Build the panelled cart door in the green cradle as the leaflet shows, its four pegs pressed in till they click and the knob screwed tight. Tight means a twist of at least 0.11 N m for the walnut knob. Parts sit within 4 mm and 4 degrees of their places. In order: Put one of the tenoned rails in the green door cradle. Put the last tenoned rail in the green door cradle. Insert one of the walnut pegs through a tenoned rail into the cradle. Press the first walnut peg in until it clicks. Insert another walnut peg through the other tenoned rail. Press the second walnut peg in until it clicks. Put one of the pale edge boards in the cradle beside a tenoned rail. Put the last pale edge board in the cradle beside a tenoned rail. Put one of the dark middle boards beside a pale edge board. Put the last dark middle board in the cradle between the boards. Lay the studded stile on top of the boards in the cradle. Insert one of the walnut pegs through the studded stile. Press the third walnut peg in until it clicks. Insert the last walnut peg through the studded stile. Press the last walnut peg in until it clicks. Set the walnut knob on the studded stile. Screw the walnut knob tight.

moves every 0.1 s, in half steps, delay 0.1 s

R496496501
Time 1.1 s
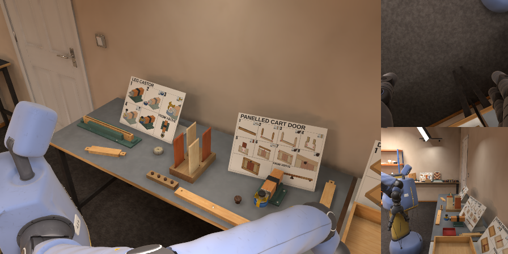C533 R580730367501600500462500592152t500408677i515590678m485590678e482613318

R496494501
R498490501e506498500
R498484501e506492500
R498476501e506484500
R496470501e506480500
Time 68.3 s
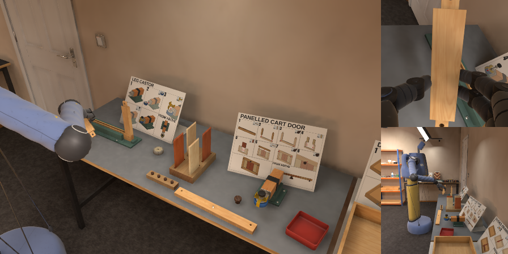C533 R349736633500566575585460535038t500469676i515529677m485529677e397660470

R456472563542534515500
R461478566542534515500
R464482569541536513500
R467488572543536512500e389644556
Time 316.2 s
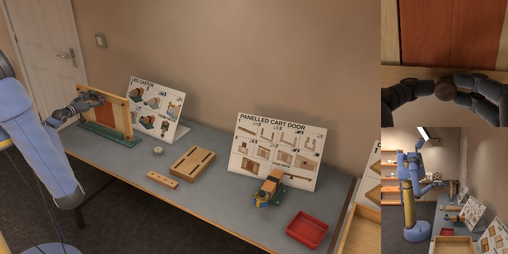C533 R369710653555500584418482554024t500475658i515521659m485522659e371737489

R498498501553500582500e475506486
R498496499551500583500i500496499
R496496499551500581500e473504487
R496496499553500580500
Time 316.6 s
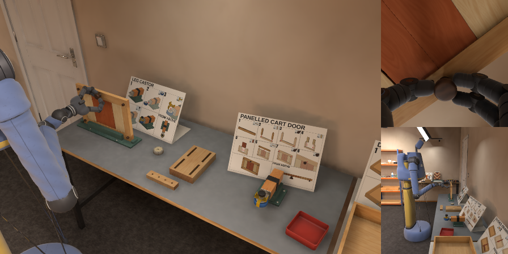C533 R370710653555500584443427538024t500475658i515521659m485522659e366739487

R498498501553500580500
R498498499553500580500e473506485
R496496499553500582500
R498498501553500582500
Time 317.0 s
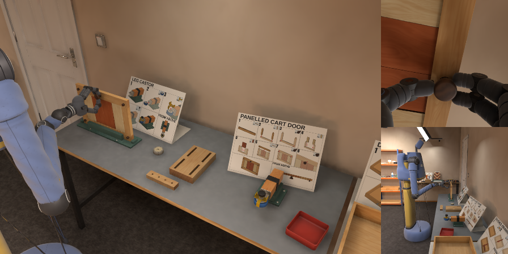C533 R369710653555500584497400502023t500475658i515521659m485522659e358740484

R498498499555500582500e469504486
R498498499556500584500
R498498499556498586500
R498498499554500584500e465502487
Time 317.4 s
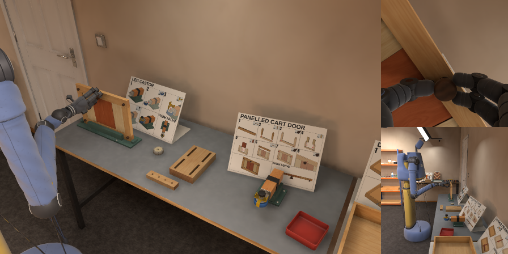C533 R369710653555500584555424464023t500475658i515521660m485522659e350741482

R498498499554500584500
R498498501556500586500
R498498501556500586500e459502489
R498498499556500584500
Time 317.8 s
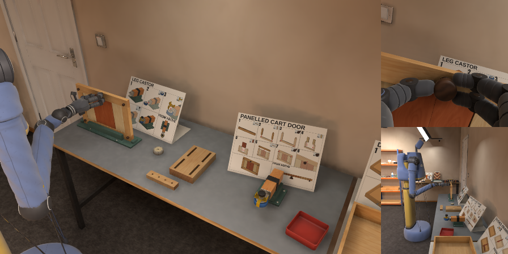C533 R369710653555500584583490445023t500475658i515521659m485522659e341741479

R498498499556500584500
R498498499556500586500e458498492
R498500499556498586500
R498498501554498584500
